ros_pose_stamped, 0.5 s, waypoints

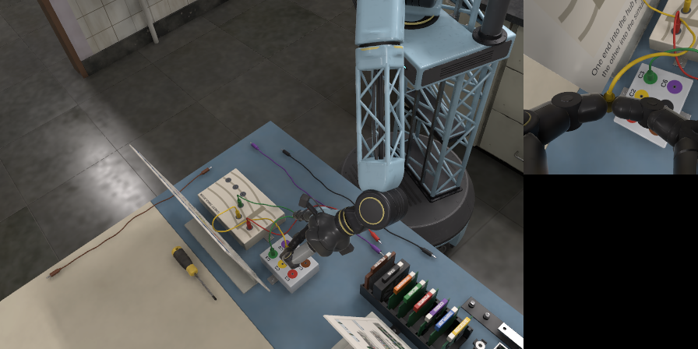R 682 521 174, 65 -34 -68, -67 -67 -31, 4, tips 0 -16 159, 30 105 172, 0 11 161, -30 107 171. Base. Camera 817 1086 1157, -12 -63 -77, -93 34 -13
pose: {position: {x: 0.6823, y: 0.5211, z: 0.1743}, orientation: {x: 0.823, y: -0.404, z: 0.400, w: 0.010}}
gripper: {position: 0.0036}
thumb: {thumb_x: 0.0000, thumb_y: -0.0157, thumb_z: 0.1590}
index: {index_x: 0.0303, index_y: 0.1053, index_z: 0.1721}
middle: {middle_x: 0.0000, middle_y: 0.0112, middle_z: 0.1607}
ring: {ring_x: -0.0303, ring_y: 0.1073, ring_z: 0.1708}
base: {forward: 0.0000, left: 0.0000, turn_left: 0.000}

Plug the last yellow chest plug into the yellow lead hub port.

pose: {position: {x: 0.6981, y: 0.4846, z: 0.1269}, orientation: {x: 0.809, y: -0.356, z: 0.439, w: 0.160}}
gripper: {position: 0.0000}
thumb: {thumb_x: 0.0000, thumb_y: -0.0018, thumb_z: 0.1498}
index: {index_x: 0.0303, index_y: 0.1075, index_z: 0.1706}
middle: {middle_x: 0.0000, middle_y: -0.0098, middle_z: 0.1467}
ring: {ring_x: -0.0303, ring_y: 0.1072, ring_z: 0.1709}
